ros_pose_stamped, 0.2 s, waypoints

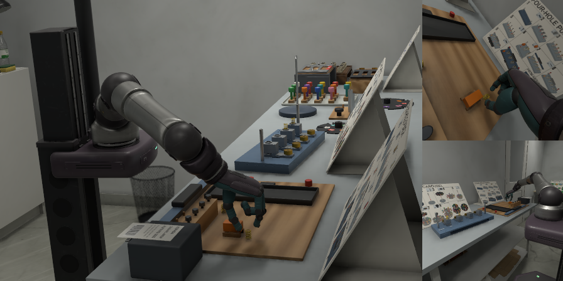R 524 -514 45, 6 3 -100, 92 39 7, 13, tips 15 27 125, 15 67 126, 6 44 74, -10 40 66, -21 39 60. Base. Camera 717 -1793 568, -19 95 -25, 98 18 -6
pose: {position: {x: 0.5237, y: -0.5143, z: 0.0447}, orientation: {x: 0.553, y: 0.833, z: 0.030, w: 0.018}}
gripper: {position: 0.0133}
thumb: {thumb_x: 0.0151, thumb_y: 0.0268, thumb_z: 0.1246}
index: {index_x: 0.0153, index_y: 0.0666, index_z: 0.1258}
middle: {middle_x: 0.0064, middle_y: 0.0436, middle_z: 0.0741}
ring: {ring_x: -0.0099, ring_y: 0.0400, ring_z: 0.0661}
little: {little_x: -0.0210, little_y: 0.0387, little_z: 0.0596}
base: {forward: 0.0000, left: 0.0000, turn_left: 0.000}

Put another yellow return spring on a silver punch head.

pose: {position: {x: 0.5234, y: -0.5131, z: 0.0449}, orientation: {x: 0.553, y: 0.833, z: 0.030, w: 0.019}}
gripper: {position: 0.0127}
thumb: {thumb_x: 0.0152, thumb_y: 0.0266, thumb_z: 0.1241}
middle: {middle_x: 0.0063, middle_y: 0.0429, middle_z: 0.0736}
ring: {ring_x: -0.0100, ring_y: 0.0399, ring_z: 0.0659}
little: {little_x: -0.0207, little_y: 0.0387, little_z: 0.0597}
base: {forward: 0.0001, left: 0.0000, turn_left: 0.000}
